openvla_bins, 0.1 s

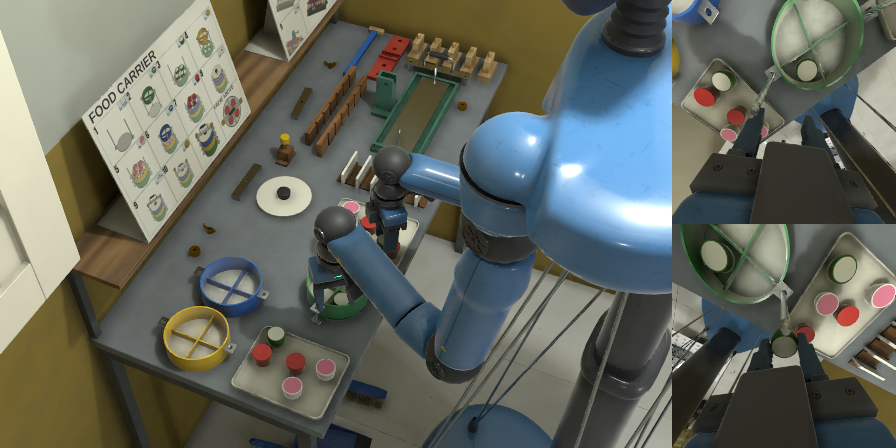R 108 32 1833, -1 66 75, -30 -72 63, 37. L -2 152 1706, 0 66 75, 97 -18 16, 54. Base. Camera 2315, 0 -67 -74

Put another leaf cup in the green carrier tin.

120 137 117 128 131 131 98 112 133 131 128 127 126 147 128 128 128
